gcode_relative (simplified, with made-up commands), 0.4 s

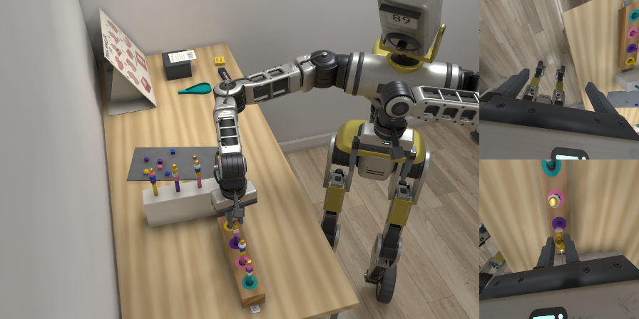R 502 -367 154, -1 1 -100, 61 -79 -1, 19. L 402 -33 340, 0 0 -100, 0 -100 0, 110. Base. Camera 1224 -125 1113, -69 -21 -69, -28 96 -2

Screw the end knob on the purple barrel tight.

T1 G91 G1 X0.1 Y0.0 Z0.4 A0.0 B-0.1 C45.8 S18.7
